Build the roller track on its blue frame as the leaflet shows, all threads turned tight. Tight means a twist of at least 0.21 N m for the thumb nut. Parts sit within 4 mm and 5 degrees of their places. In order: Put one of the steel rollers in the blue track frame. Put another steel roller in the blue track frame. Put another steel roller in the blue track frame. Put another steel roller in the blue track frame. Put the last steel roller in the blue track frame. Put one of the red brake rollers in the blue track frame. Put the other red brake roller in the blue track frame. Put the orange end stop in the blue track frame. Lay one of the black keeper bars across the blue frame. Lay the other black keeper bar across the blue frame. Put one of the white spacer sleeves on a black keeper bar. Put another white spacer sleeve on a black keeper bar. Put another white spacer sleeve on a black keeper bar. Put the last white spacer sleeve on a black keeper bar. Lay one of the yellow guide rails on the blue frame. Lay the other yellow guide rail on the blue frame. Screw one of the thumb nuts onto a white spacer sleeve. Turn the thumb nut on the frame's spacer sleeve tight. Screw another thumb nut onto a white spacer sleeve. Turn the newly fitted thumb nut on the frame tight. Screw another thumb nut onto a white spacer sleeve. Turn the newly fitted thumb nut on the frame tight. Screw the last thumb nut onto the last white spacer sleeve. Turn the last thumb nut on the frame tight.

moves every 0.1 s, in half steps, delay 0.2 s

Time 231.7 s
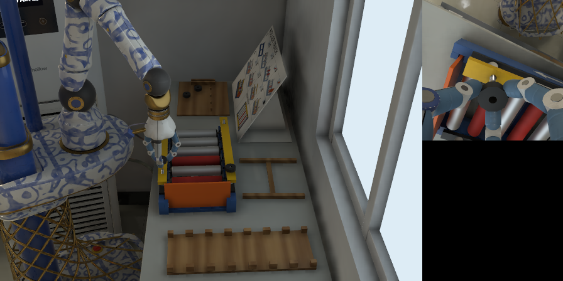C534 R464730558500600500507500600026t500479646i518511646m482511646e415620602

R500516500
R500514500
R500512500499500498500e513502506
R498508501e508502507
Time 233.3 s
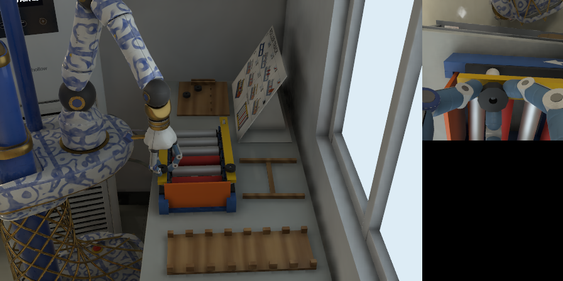C534 R464736558501600500557499582026t500479646i518511646m483511646e421621604

R499502503502608499500e517508522
R499502503502608499500
R499502503501608502500
R499502503501608502500
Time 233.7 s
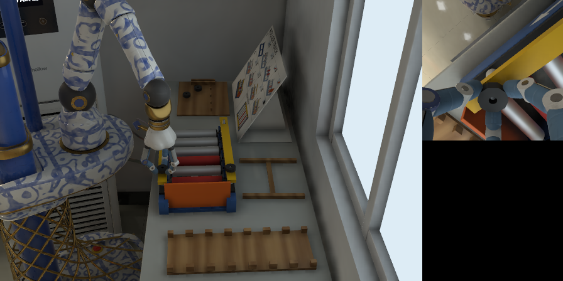C534 R464736558501600500598499520025t500479646i518511646m483511646e424622608

R499502503502608499500e533514534
R499502503502608499500
R499502503501608502500
R501502502501608502500
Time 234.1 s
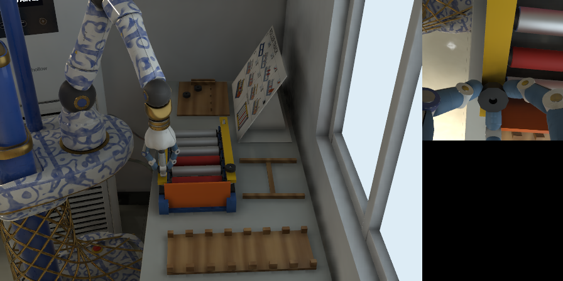C534 R464736558501600500584499446026t500479646i518511646m483511646e431625615

R499504503500608500500e544532541
R499504503502608499500
R498502501503608501500
R500504500501606502500e551546540
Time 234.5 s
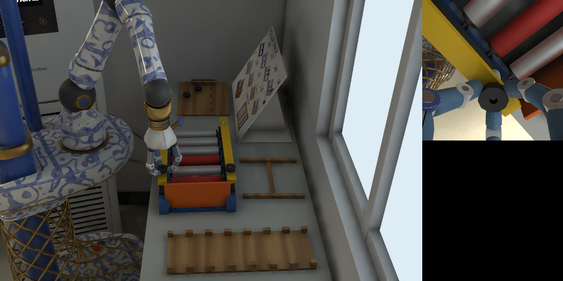C534 R464736558501600500512499401026t500480646i518511646m483512646e439631624

R501504502501606502500
R499504503500608500500
R498504501501608502500
R498504501501608502500e546554529
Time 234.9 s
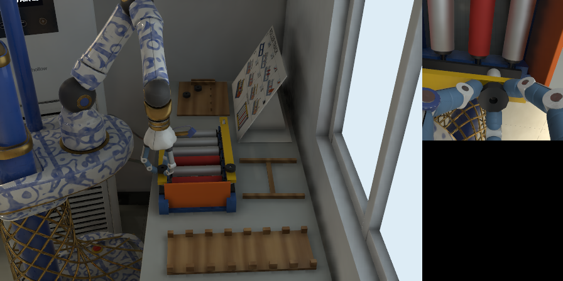C534 R464736558501600500440500420025t500479646i518511646m483511646e448640631

R500504500501602502500i487496495
R498504501500566500500
R498504501500526500500
hold
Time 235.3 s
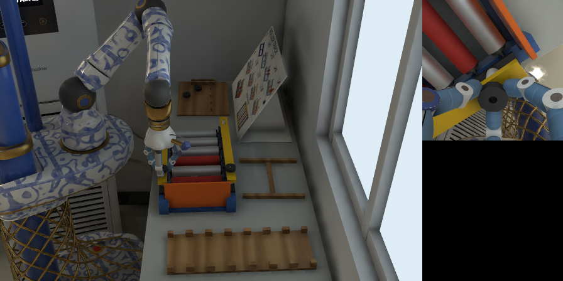C534 R464736558501600499404501473025t500479646i518511646m484511646e456649636

hold
R500500500500500500500
hold
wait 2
R500500500
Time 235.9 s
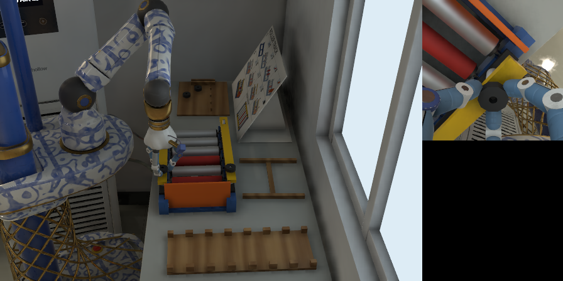C534 R464736558501600499403501475026t500479646i518511646m483511646e456649636

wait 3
Rm510494495
R500502500500498500500t500503499i494498498m505497498
R498504501501494502500t500499500i500500501m500500501
R498504501501484502500i501500500m499501500
R498504501502468499500t500499500i501501500m499501500
R500502500501436497500t500498499i502501499m498502499
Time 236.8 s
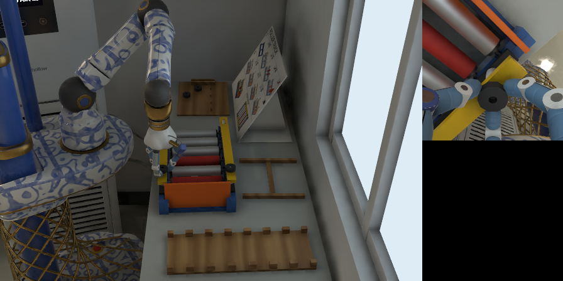C534 R464736558500600499405500470028t500477647i520511647m482511647e456648636

R499500498499408498500t500497500i503501500m497502500
R500498500500394500500t500497500i504502500m497502500e463456475
R500498500500390500500
R502498499499390498500t500498500i501501500m498501500
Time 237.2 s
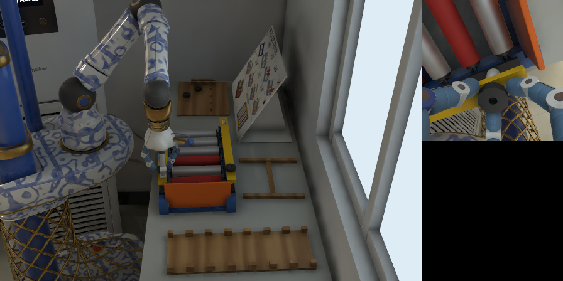C534 R464736558501600500445501416035t500474646i523513647m479513646e449640631

R502498499499390498500m498500500
R500498500497390499500
R500500500498390501500m498500500e456466463
R500500500500390500500
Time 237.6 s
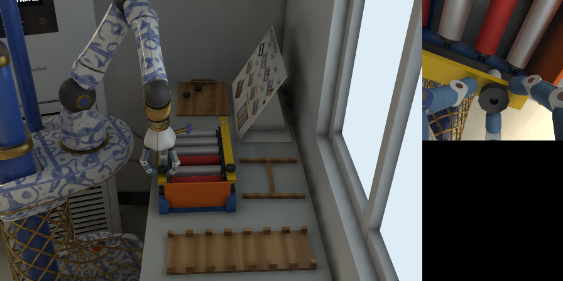C534 R464736558501600500512500401038t500473646i524514647m477514646e439631623

R502498499500390500500
R500498500499390498500e462476462
R500498500499390498500
R501500502500392500500
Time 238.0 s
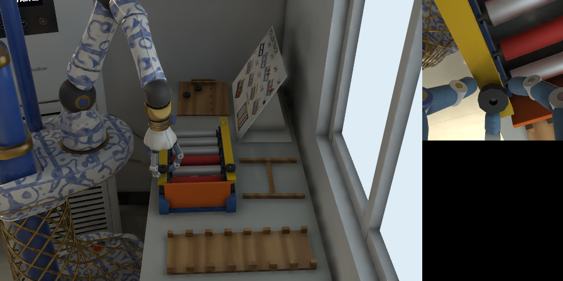C534 R464736558501600500579499439039t500473646i524514647m476514646e430625615

R500498500498392501500
R500498500498390501500
R500500500500390500500
R500500500500390500500
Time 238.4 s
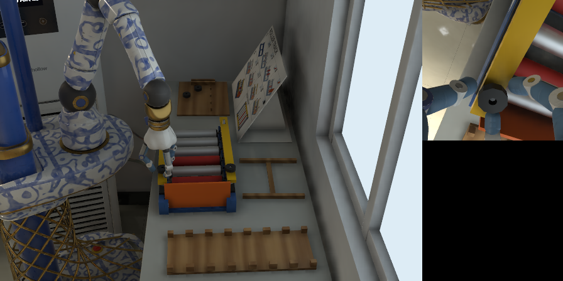C534 R464736558501600500599499514039t500473646i524514647m476514646e424622608

R500498500499398498500
R500498500500436500500
R500500500500476500500
hold
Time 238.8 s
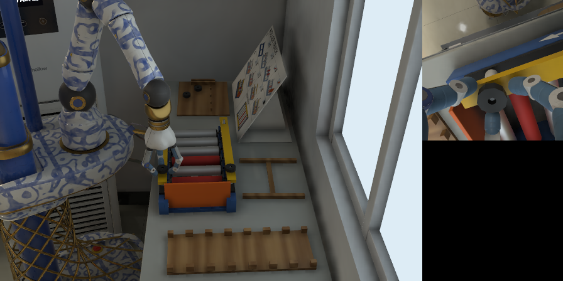C534 R464736558501600500569499572039t500473646i524514647m476514646e421621604

hold
Rt500502500i498498500m502499500
R500500500500502500500t500508500i493495500m506496500
R499500498500506500500t500503500i499499499m502499500
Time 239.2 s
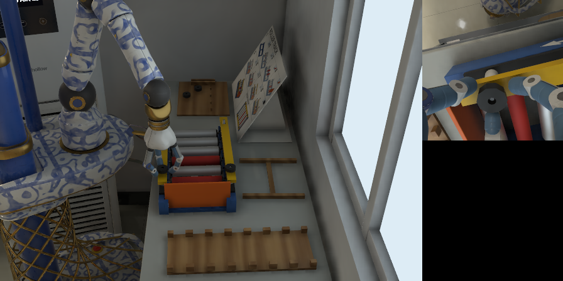C534 R464736558501600500568499574038t500473646i523514647m476514646e421621604

R499500498500510500500t500504499i494497498m505497499
R500500500500520500500t500506497i491495495m508495496
R501500502500536500500t500506498i491495497m508495497e509504511
R500500500500566500500t500504499i493497498m506496498
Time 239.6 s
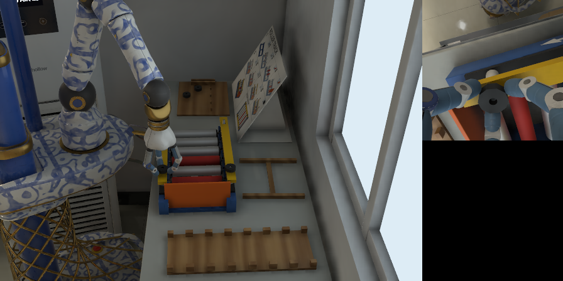C534 R464736558501600500573499568027t500479646i519510646m481511646e421621604

R500498500500592500500i493497498m506496498
R500500500501606502500t500505498i492497497m507496497
R500500500503608501500i490496496m508495496e526510525
R500500500502610499500t500506498i489496496m509494496
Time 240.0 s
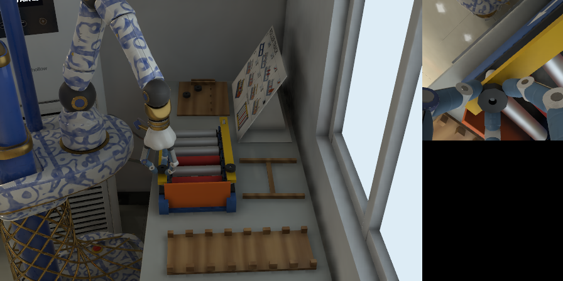C534 R464736558500600500600500506026t500479646i519510646m482511646e424622608

R500500500500610500500
R500500500501610502500
R500500500501608502500i489496495e539520540
R500502500500608500500t500506497
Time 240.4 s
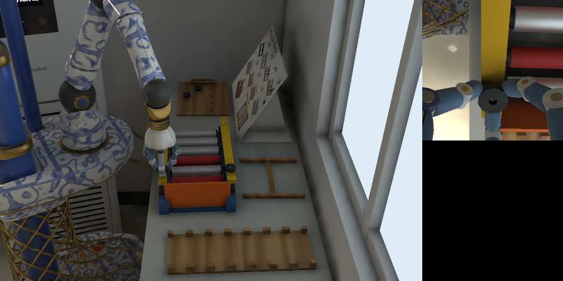C534 R464736558501600500574500433026t500480646i518510646m482511646e430625614

R497502499500608500500e545530546
R497500499500610500500
R498502501501610502500
R498502501501610502500
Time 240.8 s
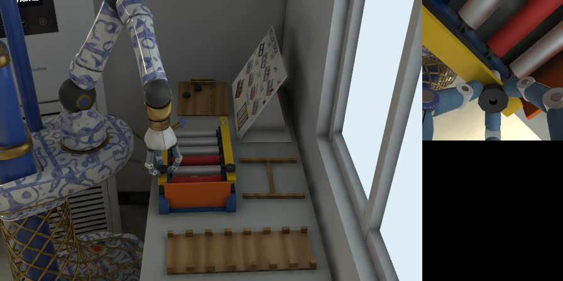C534 R464736558501600500515499401026t500480645i519510646m482511646e439631623

R497502499501608502500
R496502500500608500500e548548535
R496502500500610500500
R497502502501610502500i487498495
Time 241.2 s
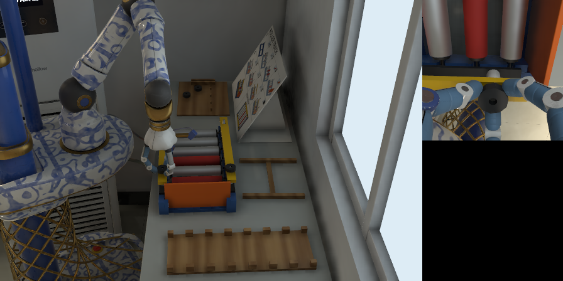C534 R464736558501600499440500420026t500479645i519509646m482511646e449640631

R497502502503602501500
R497502502502564499500
R497502502500526500500
hold
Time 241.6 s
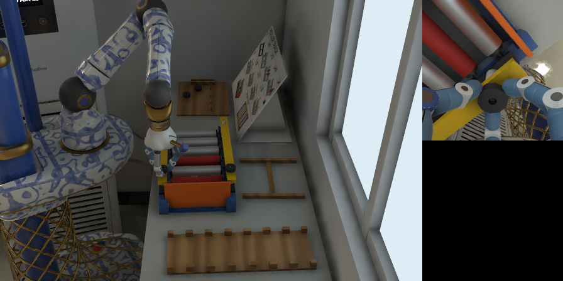C534 R464736558501600499403501474026t500479645i518509646m482510646e455648635

hold
R500500500500500500500
hold
hold
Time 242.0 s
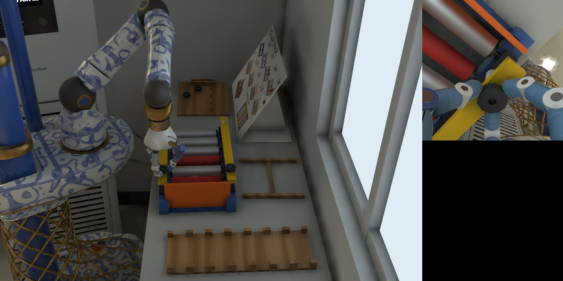C534 R464736558501600499403501477026t500479645i518510646m482510646e456648636

hold
R497500502501496502500t500505498i490497496m507495496
R497502502503492501500t500502500i496499499m503498499
R497502502503482501500t500500499i500501500m500501500
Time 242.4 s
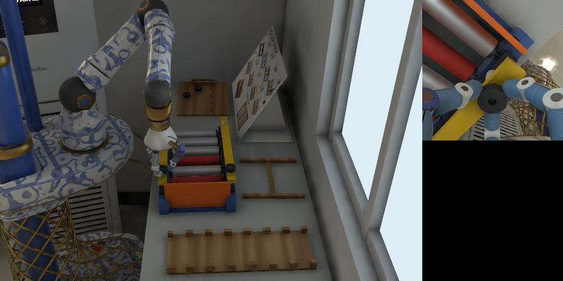C534 R464736558501600499403501475026t500479646i518510646m481510646e456648636

R498500504500466500500t500499500i501501500m499501500
R499502503500436500500t500499500i501501500m498502500
R498500501500406500500t500499500i502501500m498502500e467460479
R499500498499392498500t500498499m497502500
